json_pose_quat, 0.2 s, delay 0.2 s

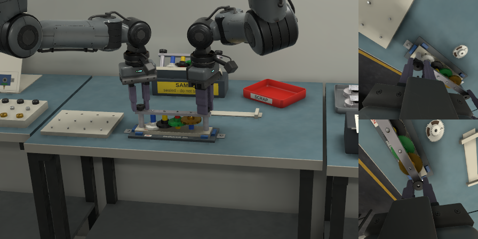R 353 -106 85, 0 0 -100, 96 -27 0, 23. L 353 78 84, 0 0 -100, 46 -89 0, 24. Base. Camera -1121 -388 693, 89 22 -39, 22 -98 -4
{"right": {"position": [0.353, -0.106, 0.085], "rotation": [0.002, 0.797, 0.604, 0.000], "gripper": 0.023}, "left": {"position": [0.353, 0.078, 0.084], "rotation": [0.001, -0.972, -0.236, -0.002], "gripper": 0.024}, "base": [0.000, 0.000, 0.000]}

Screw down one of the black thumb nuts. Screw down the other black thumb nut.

{"right": {"position": [0.352, -0.105, 0.085], "rotation": [-0.001, 0.984, 0.176, 0.002], "gripper": 0.014}, "left": {"rotation": [0.001, -0.975, 0.224, -0.003], "gripper": 0.014}}
